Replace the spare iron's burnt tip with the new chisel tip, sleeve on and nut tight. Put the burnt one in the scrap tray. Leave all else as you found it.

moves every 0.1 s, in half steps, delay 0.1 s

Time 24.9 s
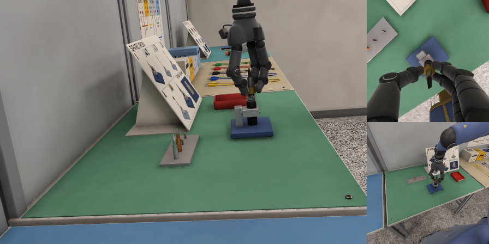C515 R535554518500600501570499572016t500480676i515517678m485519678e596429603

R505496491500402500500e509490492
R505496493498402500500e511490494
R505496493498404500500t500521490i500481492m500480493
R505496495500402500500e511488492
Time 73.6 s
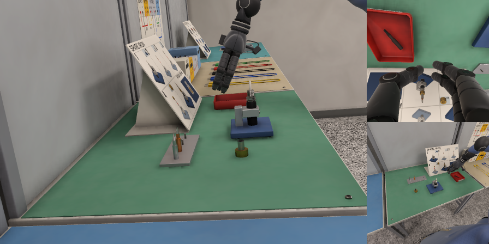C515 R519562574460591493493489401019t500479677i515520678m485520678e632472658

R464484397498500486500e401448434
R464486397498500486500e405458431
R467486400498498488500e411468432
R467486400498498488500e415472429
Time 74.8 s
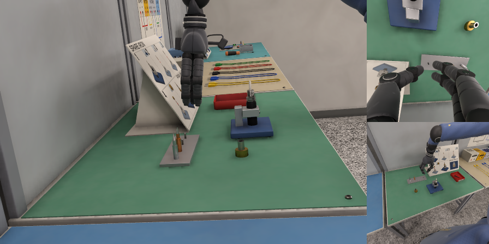C515 R496557510488599490491489401019t500479677i515520678m485520678e574450607

R467504402498500488500e437512413
R470504408498500488500e443514416
R477504427499500492500e456514434
R485504450499498496500e470512456
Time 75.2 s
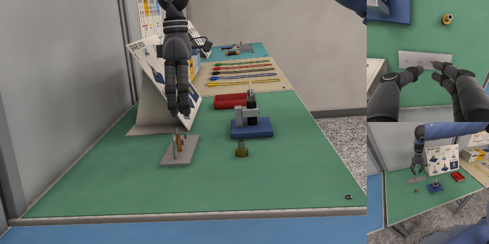C515 R489558491497599489490489401019t500479677i515520678m485520678e561451588

R493502473498498498500e482510479
hold
hold
R502498498
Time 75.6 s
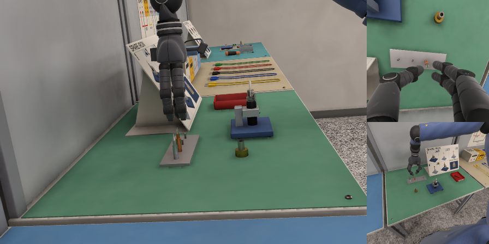C515 R487559486499599488491488401019t500479677i515520678m485520678e557452582

R499502496
R496516501
R495532505500502500500
R496546503
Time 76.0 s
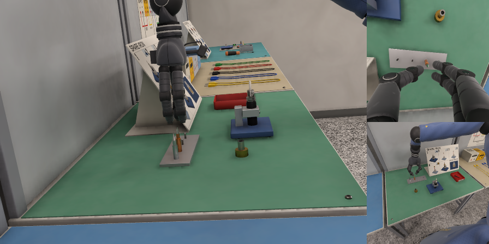C515 R487561487499599488491488401019t500479677i515520678m485520678e556453582

R500552498
R502548498
R502540498e486522500
R502532498
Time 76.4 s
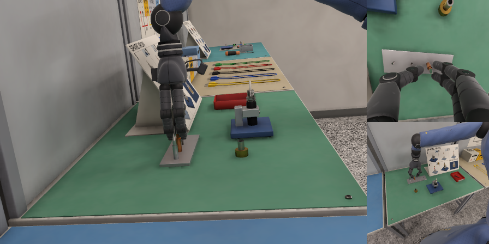C515 R486572487499599488490488401019t500479677i515520678m485520678e553460584

R502524498
R502512498
hold
R502498498
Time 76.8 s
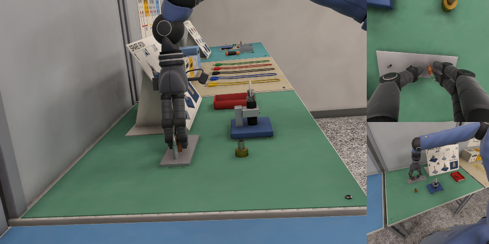C515 R486577487499599488490488401019t500479677i515520678m485520678e551462584

hold
Rt500505500i500495500m500496500
Rt500506500m500495500
Rt500506500i500494500
Rt500506500i500494500m500495500
Rt500506500i500494500m500495500
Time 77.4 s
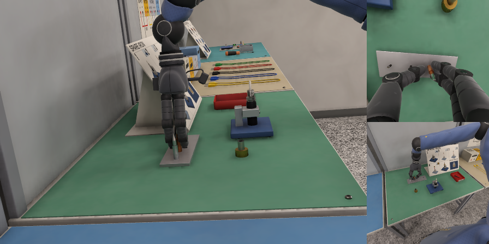C515 R486577487499599488490488401009t500484677i515516678m485516678e551462584

Rt500506500i500494500m500495500
Ri500494500m500495500
Rt500501500m500495500
R502496498t500503499i500498499m500499499
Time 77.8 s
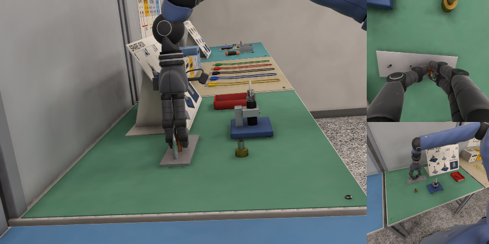C515 R486577487499599488490488401000t500490677i515509679m485511678e551462584

R502488498
R502478498t500505498i500498499m500498499
R502470498
R500466498
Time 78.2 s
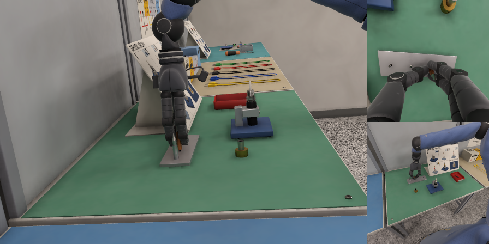C515 R486575487499599488490488401000t500491677i515508678m485510678e552461584

R500464498
R502464498
R502476498
hold
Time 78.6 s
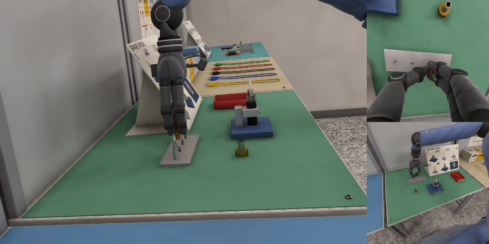C515 R486568487498599488490488401000t500493676i515507678m485509678e554458584

hold
R502498498
R504496499e504494497
R520486509e512490512
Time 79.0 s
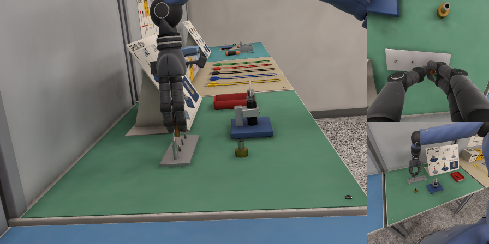C515 R486567487499599488490488401000t500493676i515507678m485509678e554457583

R538476522e523486531
R555462537
R567452545
R573444548502502498500
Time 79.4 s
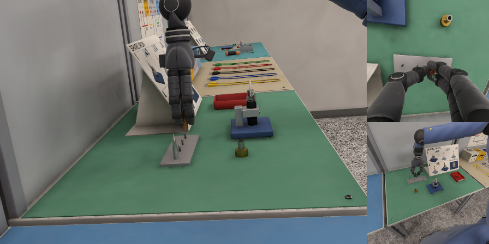C515 R493562492498599488490488401000t500493676i515507678m485509678e560454590

R575444548502502498500
R573442546e564470556
R573444548e568472553
R575446548e568476555
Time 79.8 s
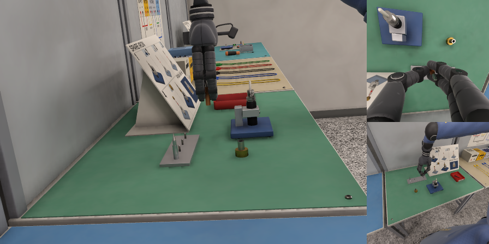C515 R508551502498599488489488401000t500493676i515507678m485509678e573448603

R577452550502502498500e569484557
R575462550e564490556
R571474547e560498553
R554488533e544502541
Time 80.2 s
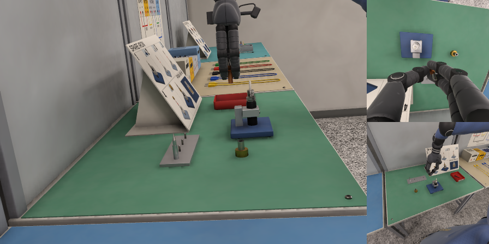C515 R524541513497599488488488401000t500493676i515507678m485509678e588443615

R538496522
R525500514
R518502511
R516502509
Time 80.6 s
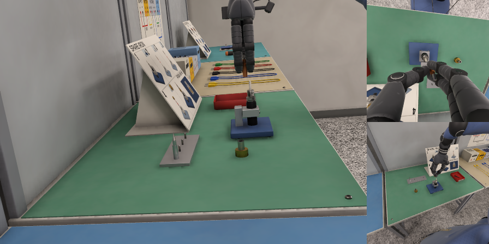C515 R533540519498599488488488401000t500493676i515507678m485509678e596444621

R515502508
R511500502
hold
R502498498
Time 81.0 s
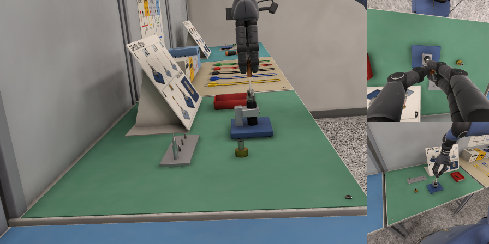C515 R536541521498599488488488401000t500493676i515507678m485509678e598445624

R502498498
hold
R502504498
R499510496500500498500
R499512496
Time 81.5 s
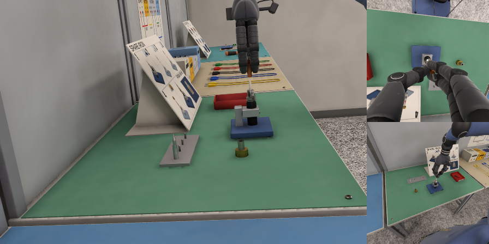C515 R536541521499599488488488401000t500493676i515507678m485509678e597445624

R500510498
R502508498
R502508498
hold
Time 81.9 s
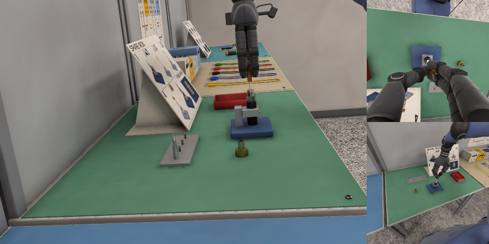C515 R536544521500599488488488401000t500493676i515507678m485509678e596446624

hold
hold
R502508498
R502518498e495510507
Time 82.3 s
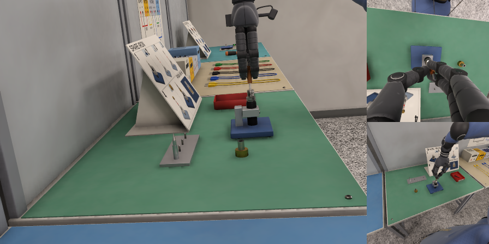C515 R536545521500599488488488401000t500493676i515507678m485509678e595447624

R502522498e495512507
R501520496e493512507
R501512496e497510509
hold
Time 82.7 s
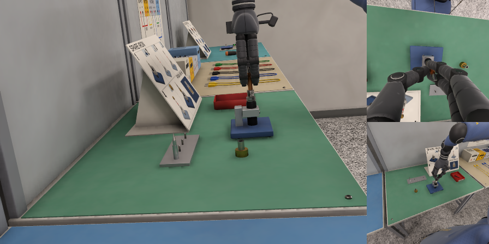C515 R536550521500599488488488401000t500493676i515507678m485509678e594449624

hold
hold
hold
Rt500497500i500503500m500503500
Rt500489500i500510500m500509500
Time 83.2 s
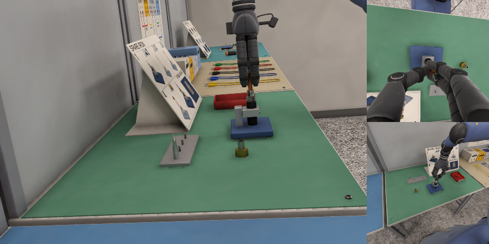C515 R536550521500599488488488401000t500493676i515507678m485508678e594449625

Rt500484500i500515500m500513500
Ri500515500m500513500
Ri500512500m500509500
Ri500504500m500504500
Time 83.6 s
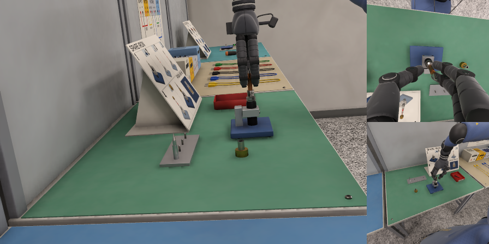C515 R536550521500599488488488402021t500478676i515521678m485521678e594449625

Rm500500501
R502494498i500498500
R502478498m500499500
R502458498
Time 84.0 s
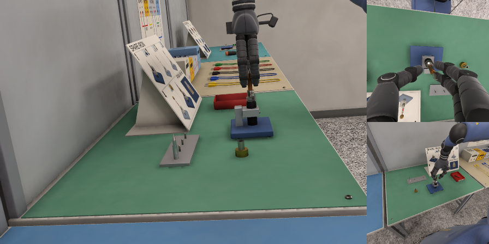C515 R536549521500599488488488401024t500477676i515523678m485523678e594449624

R502444498
R501442494e521476494
R489450486e509474482
R475466474502500500500
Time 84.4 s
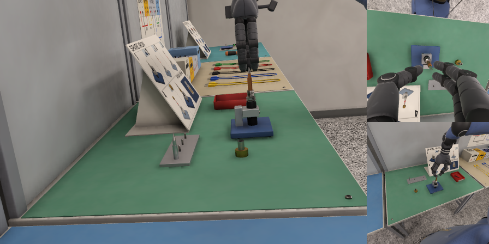C515 R536538521499599488488488402024t500477676i515522678m485522678e598444623

R457492450504500499500
R447518430506500499500
R451538417506500501500e421496418
R463544415506500501500e428500421
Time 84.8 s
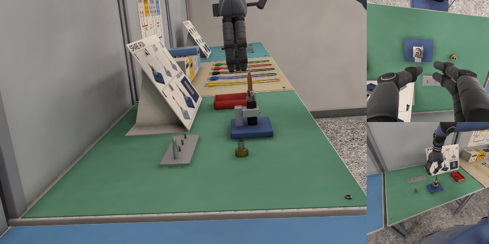C515 R526538510500600491488491401024t500477676i515522678m485522678e589441612

R477548415506500501500e430508423
R487554413506500501500e430516425
R494558416504502501500e435518428
R500560419504500501500
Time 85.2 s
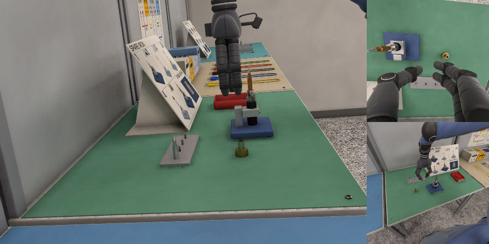C515 R521550492501600496487496401024t500477676i515522678m485522678e573441594

R507562424504500501500
R511562431504500501500
R510550450
R508536466502500502500
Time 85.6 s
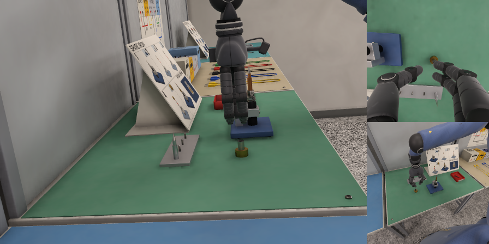C515 R522563477501600500487500401024t500477676i515522678m485522678e561446578

R507516483
hold
R502498498
hold
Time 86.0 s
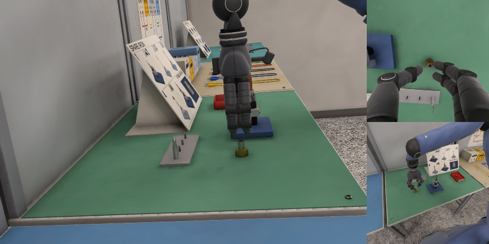C515 R523566474500600500487500401024t500477676i515522678m485522678e557448574

hold
hold
R502514498t500501500m500499500e496506499
R502528498t500504499i500497499m500497499
R501532496t500501500i500499500m500499500
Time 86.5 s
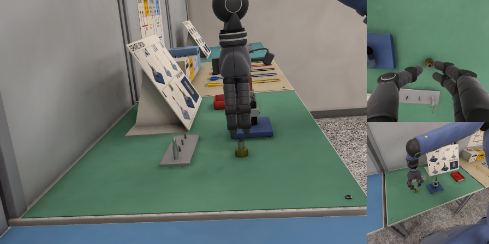C515 R522568474500600500487500401023t500477676i515522678m485522678e557448574

R499530496t500504499i500497499m500497499
R502526498t500499500i500501500m500501500
R502520498t500503499i500498499m500498499
R502510498t500499500i500501500m500501500
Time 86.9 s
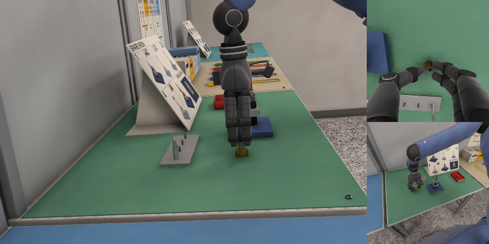C515 R522575474500600500487500401018t500480676i515520677m485520677e554452573

Rt500504500i500498500m500498500
Rt500506498i500495499m500495499
Rt500507498i500494499m500494499
Rt500500501i500499501m500499501
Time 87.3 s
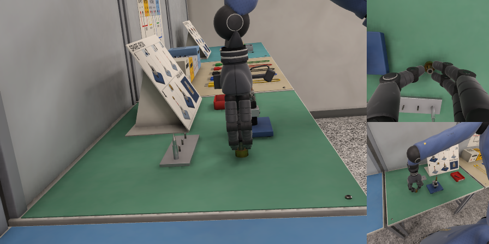C515 R522576474500600500487500401014t500483675i515519677m485519677e553453573

Rt500499503i500499502m500499502
Rt500500502i500498501m500498501
Rt500503501i500496501m500496501
Rt500505500i500495500m500495500
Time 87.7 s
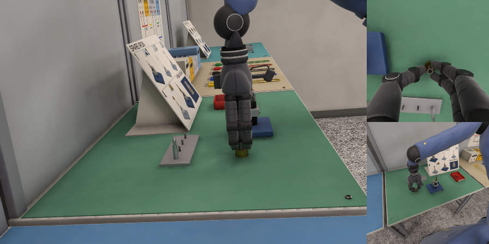C515 R522576474500600500487500401010t500484677i515516678m485516678e553453573

Rt500505500i500495500m500495500
Rt500501500i500494500m500494500
Rt500499500i500494500m500494500
Rt500503499i500498499m500498499
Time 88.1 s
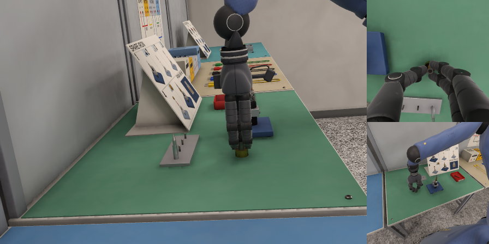C515 R522576474500600500487500401002t500488677i515512679m485512679e553453573

Rt500505498i500499498m500499498
Rt500507498i500498498m500498498
hold
R502496498
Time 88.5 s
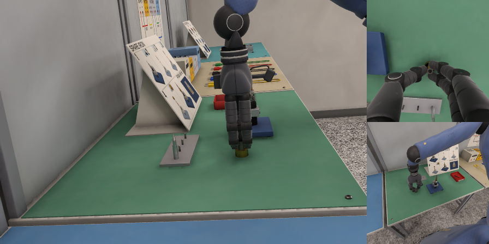C515 R522576474500600500487500401000t500488677i515511678m485511678e553453573

R502486498
R502476498
R502468498
R500468498e514482502
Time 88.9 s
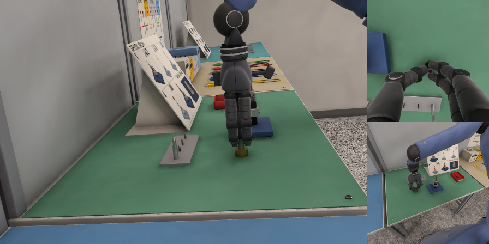C515 R522574474500600500487500401000t500489677i515511678m485511678e554452573

R502480498
R502492498
hold
hold
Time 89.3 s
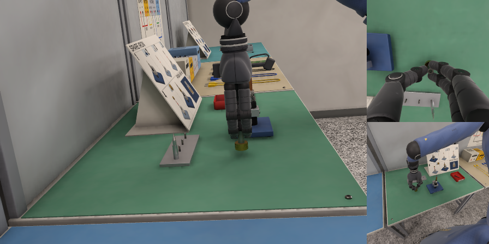C515 R523570474500600500487500401000t500489677i515511678m485511678e556449573

hold
R506480513
R511462531500498500500
R516442548
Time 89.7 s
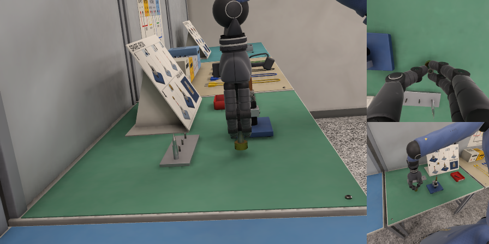C515 R523569475500600500487500401000t500489677i515511678m485511678e557448575

R520428556e553468560
R518420560500500498500e563462560
R518418560500500498500e565464558
R518416558e566466554
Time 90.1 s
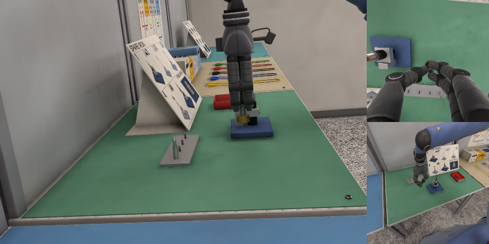C515 R526555487500600499488499401000t500489677i515511678m485511678e568442587

R518416560500500498500e568468551
R519418562e569470549
R521422565e573470546
R521436565e585458534
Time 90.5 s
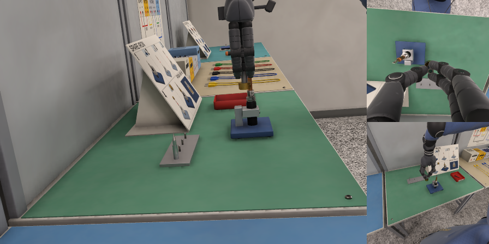C515 R530537500500600498488498401000t500489677i515511678m485511678e583435598

R521448561500500498500e584460528
R516468546e557480525
R510484535
R506496523
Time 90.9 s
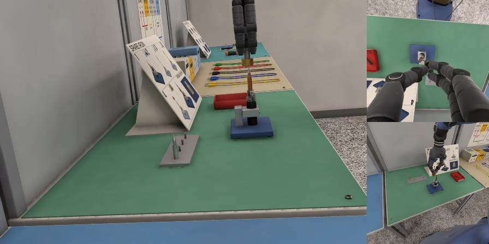C515 R534527513501600497488497401000t500489677i515511678m485511678e600428605

R505498517
R507500515
R508500513502500500500
R505500507
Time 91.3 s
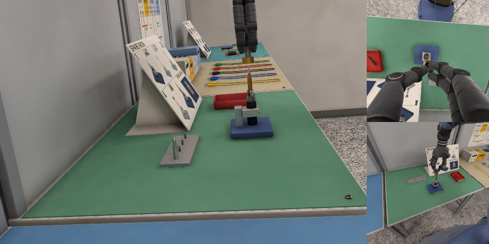C515 R535527518501600497488498401000t500489677i515511678m485511678e602429609

hold
hold
hold
R500506500
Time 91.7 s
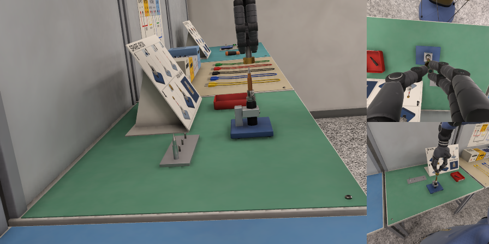C515 R536527520502600498488498401000t500489677i515511678m485511678e603429609

R500514500
R500526500
R500532498498502502500e489518516
R502536498e489518516
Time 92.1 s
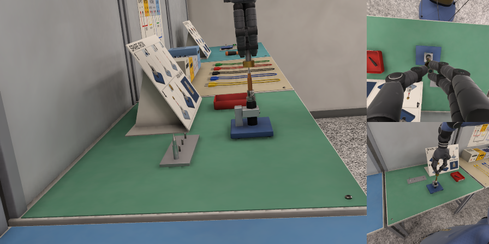C515 R536530520502600498488498401000t500489677i515511678m485511678e601430610

R504534497e488518514
R502526498
R502518498
R502512498
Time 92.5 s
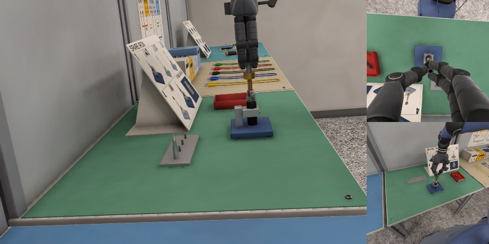C515 R536538520501600497487497401000t500489677i515511678m485511678e599433612

R502510498
R501510496
R501510496
hold
